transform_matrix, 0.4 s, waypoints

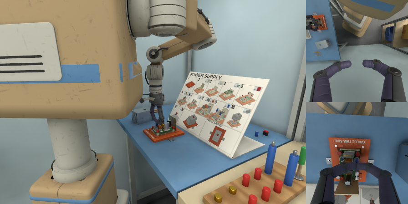R 306 -227 50, 0 0 -100, 84 54 0, 0, tips 0 -7 129, 0 5 130. L 264 138 427, 0 0 -100, -51 86 0, 25, tips 0 21 130, 0 -20 130. Base. Camera -399 -294 350, 96 11 -27, 11 -99 -3
right matrix: -0.539 0.842 -0.001 0.306 0.842 0.539 -0.001 -0.227 0.000 -0.001 -1.000 0.050; gripper: 0.000; thumb: 0.000 -0.007 0.129; index: 0.000 0.005 0.130
left matrix: -0.861 -0.508 -0.002 0.264 -0.508 0.861 0.003 0.138 0.000 0.004 -1.000 0.427; gripper: 0.025; thumb: 0.000 0.021 0.130; index: 0.000 -0.020 0.130
base: 0.000 0.000 0.000

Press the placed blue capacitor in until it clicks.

right matrix: -0.552 0.834 -0.002 0.304 0.834 0.552 0.000 -0.227 0.001 -0.002 -1.000 0.037; thumb: 0.000 0.007 0.118; index: 0.000 -0.016 0.112
left matrix: -0.861 -0.508 -0.002 0.265 -0.508 0.861 0.002 0.139 0.000 0.003 -1.000 0.427; thumb: 0.000 0.022 0.130; index: 0.000 -0.021 0.131
base: 0.000 0.000 0.001
